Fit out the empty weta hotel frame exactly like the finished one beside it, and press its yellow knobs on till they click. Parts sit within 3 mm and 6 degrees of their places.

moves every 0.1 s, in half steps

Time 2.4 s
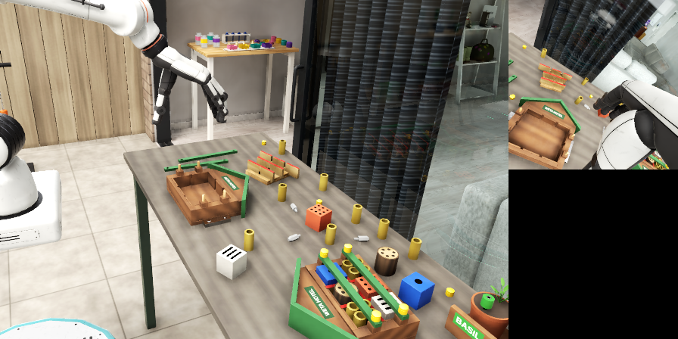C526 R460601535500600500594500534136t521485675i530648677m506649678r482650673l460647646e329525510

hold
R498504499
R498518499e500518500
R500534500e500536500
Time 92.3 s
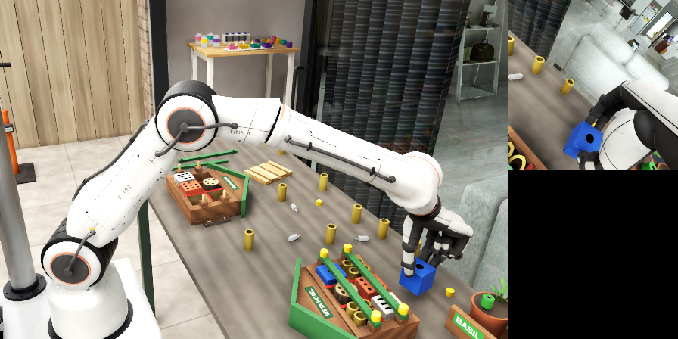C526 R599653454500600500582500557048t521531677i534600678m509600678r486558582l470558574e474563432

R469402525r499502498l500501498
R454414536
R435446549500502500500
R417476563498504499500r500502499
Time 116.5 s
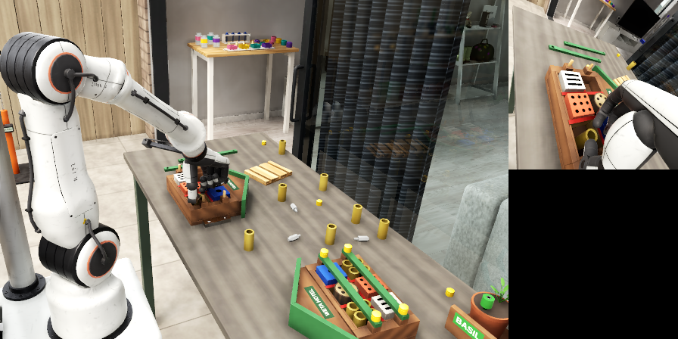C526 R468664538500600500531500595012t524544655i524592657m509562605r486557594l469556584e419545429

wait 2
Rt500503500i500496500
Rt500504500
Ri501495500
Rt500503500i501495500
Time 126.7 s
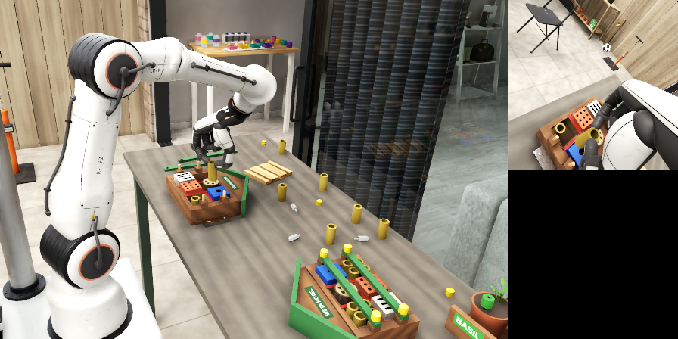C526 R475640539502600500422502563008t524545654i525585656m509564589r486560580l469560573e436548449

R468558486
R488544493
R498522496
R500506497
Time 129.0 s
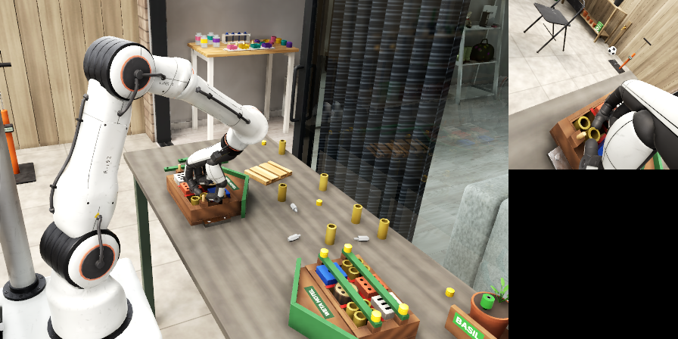C526 R471665538500600500420500560008t524545654i525585656m509564589r486560580l469560573e441550455

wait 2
Rt501506498i501494498r499501500
Rt500502499i500498499r500501500
Rt500499500i500501500r501500500
Rt500499500r500499500
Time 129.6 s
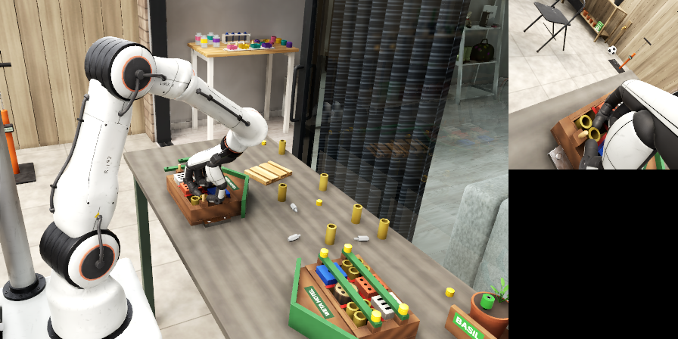C526 R471666538500600500420500560010t524543654i525585656m509564589r486561580l469560573e441550455

Rt500498500i500502500
Rt500498500i500502500
Rt500497500i499503500
hold
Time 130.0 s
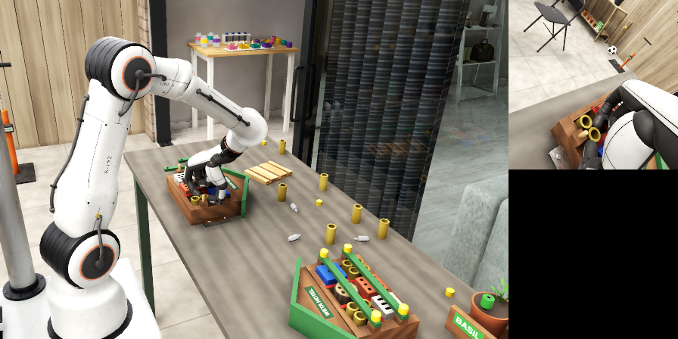C526 R471666538500600500420500560013t524541654i525588656m509564589r486560580l469560573e441550455

Rt501500500i499503500
Rt500501500
Ri500502500
hold
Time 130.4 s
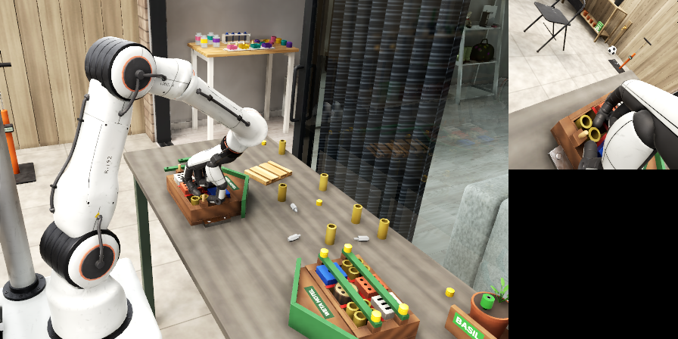C526 R471666538500600500420500560015t524541654i525590656m509564589r486560580l469560573e441550455

hold
R505476496t500498500i499504500m500499502r500500502l500499502
R512454494t499492500i498511500m500499508r500499502l500500504
R532440486t499492501m500499508r500498508l500499505
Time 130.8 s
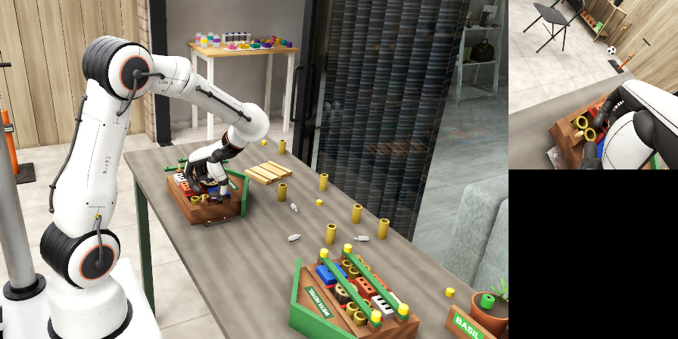C526 R473661537500600501420500560019t524538654i524595656m509562592r486559582l468559575e440550454

R551442478i499505500m500500509r500499506l501497508
R562458476499514502500m500500508r500499504l502496505
R562484476497528500500m500500507r500500503l501498504
R570500472498534499500r500500503l501500503
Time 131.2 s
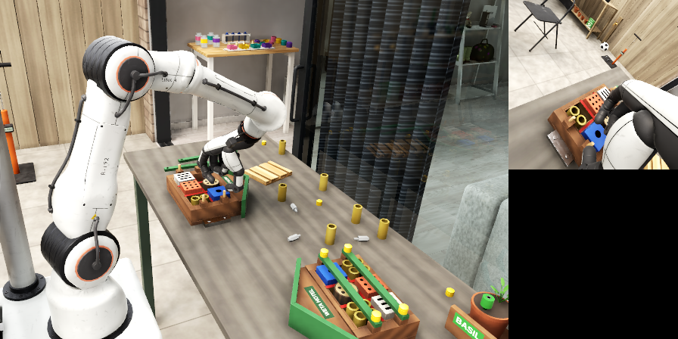C526 R485653533500600500426500568027t523533655i523600656m509562604r486557588l470555582e442549451

R581502468500536500500r500500503
R590502465500536500500r500500503
R589502466500536497500r500500503l500500501
R589504466500536497500r500500502
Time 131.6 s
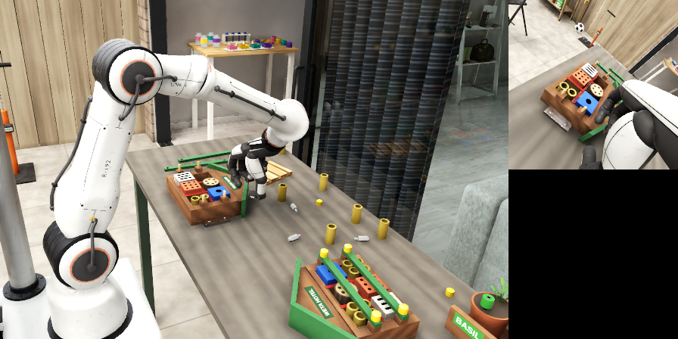C526 R503653527499600500447500585027t523533655i523600656m509562605r486558592l470556584e446550449

R589504466500536497500
R588504465500536497500
R588504465500536497500
R588502468500536497500
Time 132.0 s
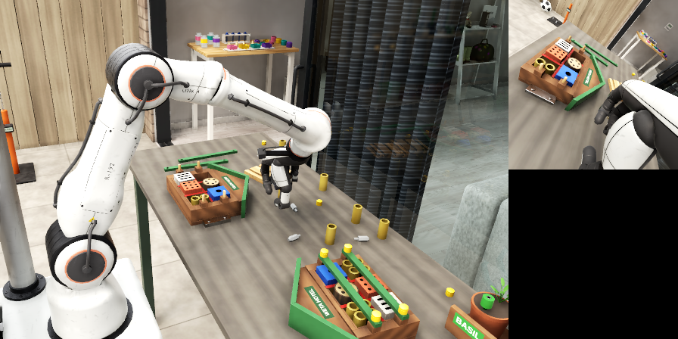C526 R522654520499600500472500596027t523533655i523600656m509562605r486558593l470556585e452552448

R588502468500536497500
R586504467501536498500
R586504467500536497500
R580504469500536497500
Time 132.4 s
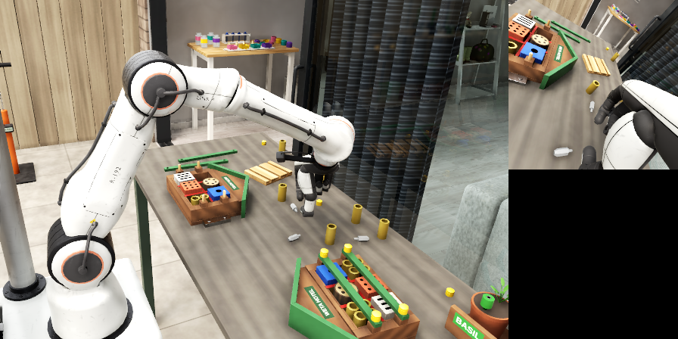C526 R542655514498600500499500600027t523533655i523600656m509562605r486558593l470556585e458554447

R572504473500532497500
R568514475501524496500
R561524478501512496500
R542532484500504497500
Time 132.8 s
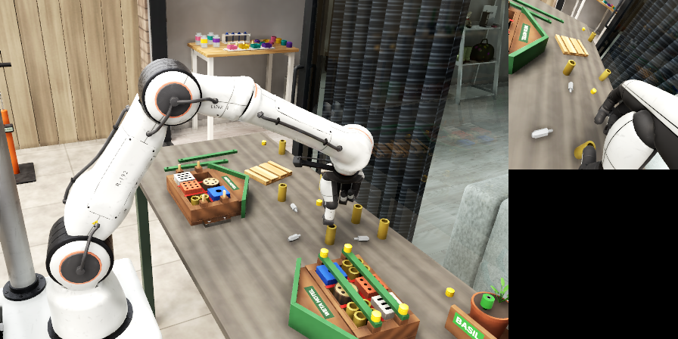C526 R555658509498600501516500599027t523533655i523600656m509562605r486558593l470556585e465558446

R523530489500502497500
R506518495
hold
hold
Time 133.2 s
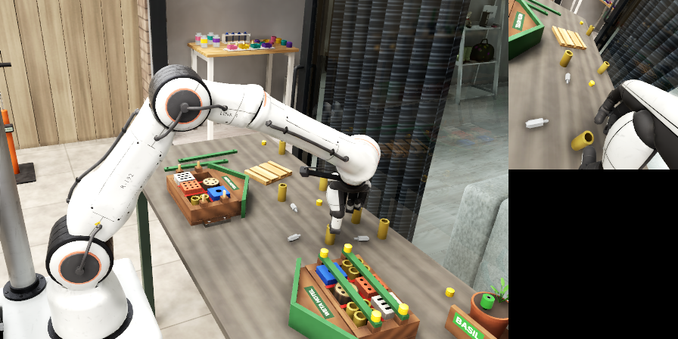C526 R560663507499600500517500599027t523533655i523600656m509562605r486558593l470556585e468560446

hold
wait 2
R497500500
hold
hold
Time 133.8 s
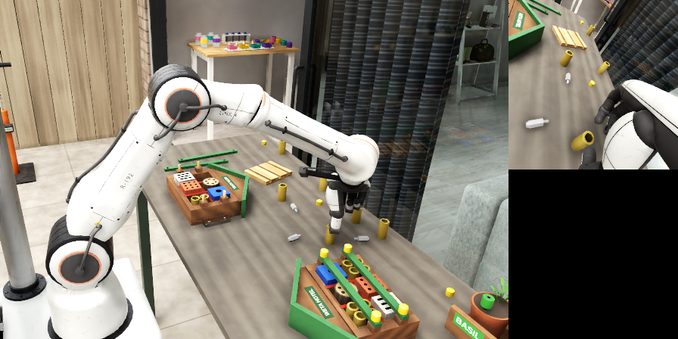C526 R560663507500600500517500599027t523533655i523600656m509562605r486558593l470556585e468560446

hold
R499510502t501507500i501496500
R500520503
R499524502i501496501
R498518499i500496501
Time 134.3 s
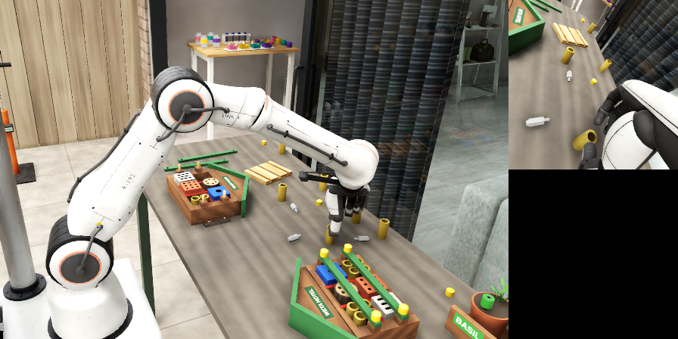C526 R560667508499600500517500599019t524539655i524596656m509562605r486558593l470556585e470561447

R498510499t500501500i500495500
Rt500501500i500495500
Rt500502500i500495500
Rt500503500i500495500
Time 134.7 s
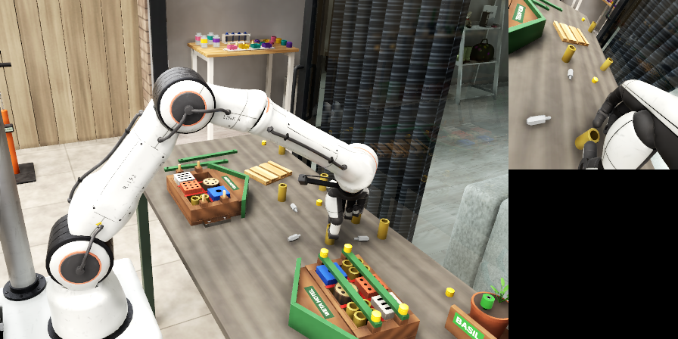C526 R560668508499600500517500599015t524540655i524591657m509562605r486558593l470556585e470561447

Rt500503500i501495500
Rt500503500i501495500
Rt500499500i500499500
Rt500502499i500497498m500500499r500500499l501500499
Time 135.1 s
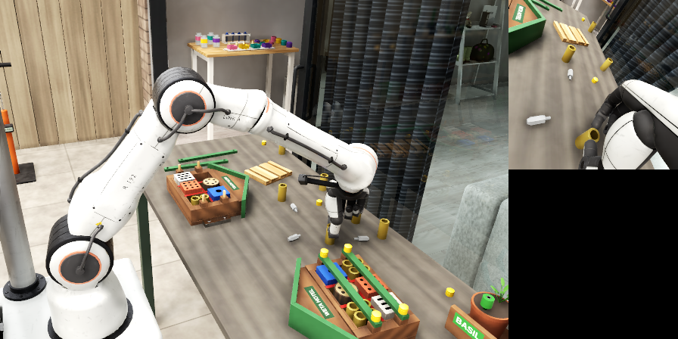C526 R560668508500600500517500599011t524543655i525587657m509562605r486558593l470556585e470561447

Rt501506497i501494496m500499495r500500496l501500496
Rt501509496i501492496
Rm500500495r500500496l501501496
Rt501509498i501492498m500500495r500500496l501501496
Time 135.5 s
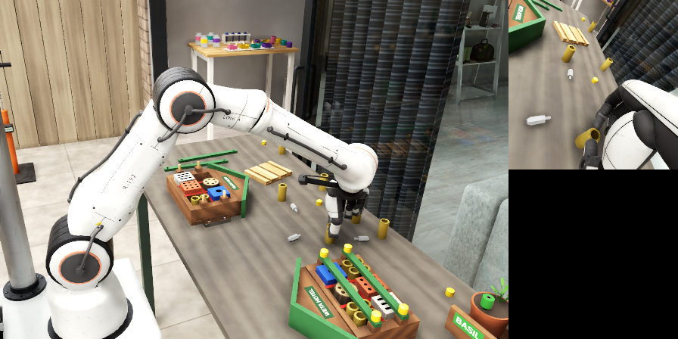C526 R560668508500600500517500599008t524544653i525585655m509561600r486557589l470556581e470561447

Rr499500496
R497494500m500500496r499501496l500501497
R489478502m500500496r500501496l500501497
R478462506
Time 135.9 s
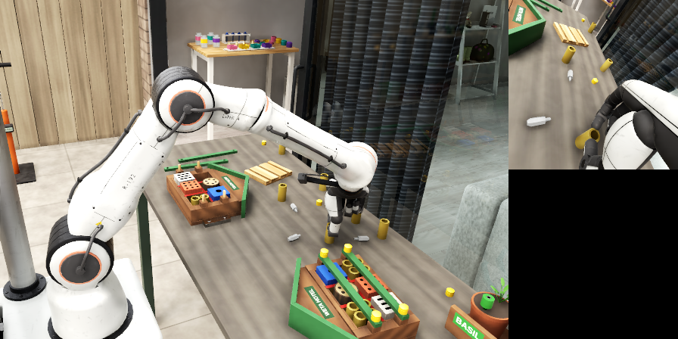C526 R560667508499600500517500599007t524545654i525585657m509562595r486558585l470557577e469560447

R458456514498504499500t501508497m500500496r500501496l500501497
R436460520498512499500
R419464525500520500500m500501497r499502498l500501498
R407470529499526502500
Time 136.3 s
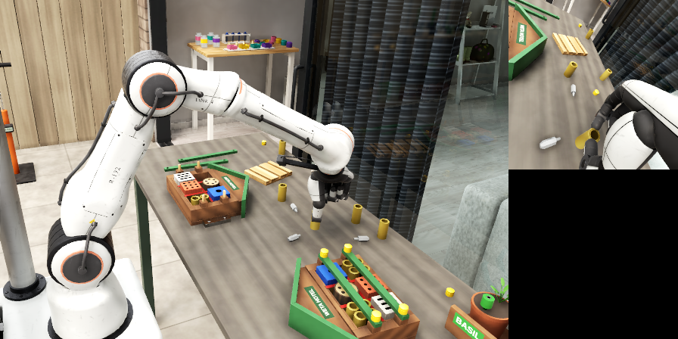C526 R547658512500600500525500597008t524545654i525585657m509562590r486559580l469559573e455553445

R403472531499530502500m500502499r499502499
R402472532500530500500
R403472531500528500500
R403472531499528502500
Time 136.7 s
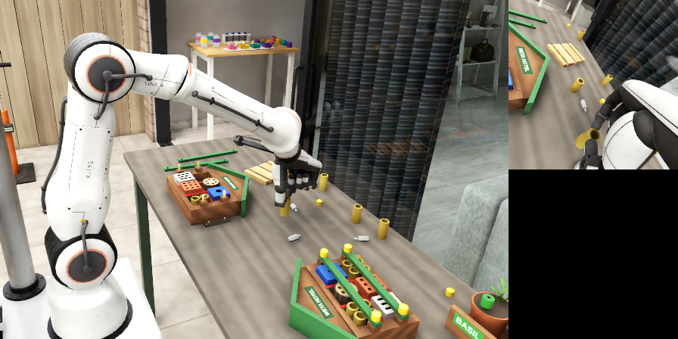C526 R526653519500600499547500588009t524545654i525585657m509564589r485561580l469559573e434546440

R413474528499526502500
R421476526500524503500
R427478526500522503500
R427478526499522502500
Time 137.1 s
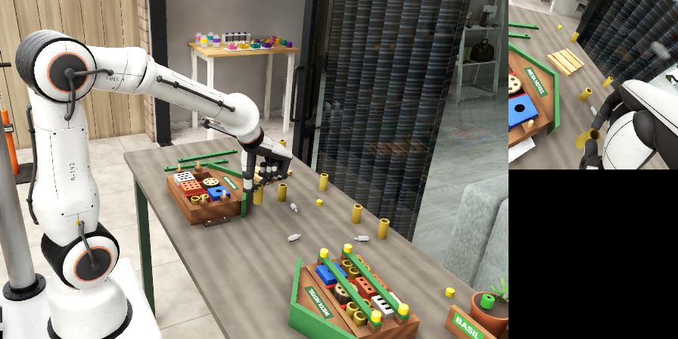C526 R508648525500600499562501578009t524545654i525585657m509564589r485561580l469559573e421545432

R426478523499522502500
R426478523500522503500
R422478525500524503500
R418478527499526502500
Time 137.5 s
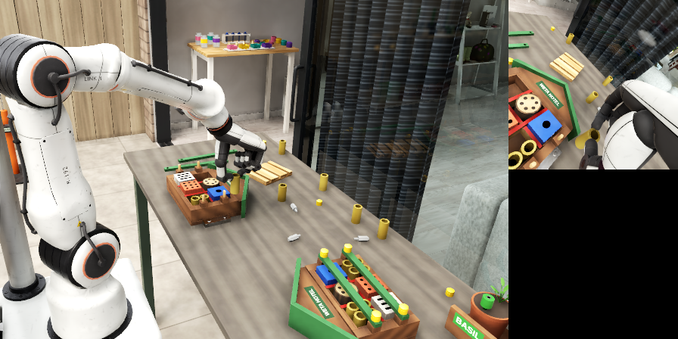C526 R492643530499600499575501566009t524545654i525585657m509564589r485561580l469559573e415545424

R412476529499528502500
R409476530499528502500
R413480528499528502500
R422498525498524503500
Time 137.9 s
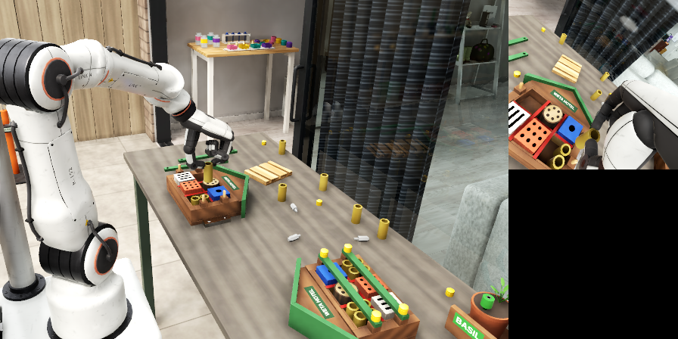C526 R473638536500600499587500549009t524545654i525585657m509564589r485561580l469559573e417545421

R433532523
R451556516
R474556505499500504500t502509496
R493536500
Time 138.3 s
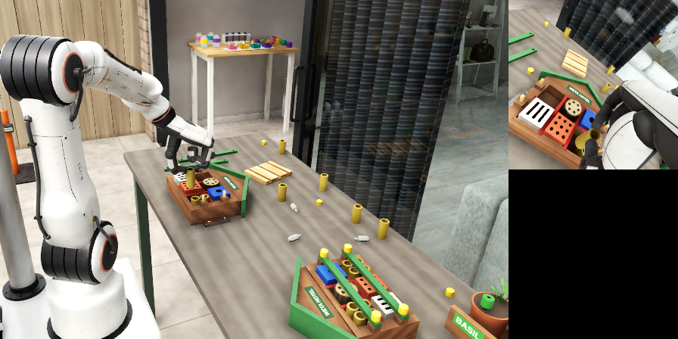C526 R462647540499600498590501544009t524545654i525585657m509564589r485561580l469559573e420545427

R500518497
hold
hold
hold
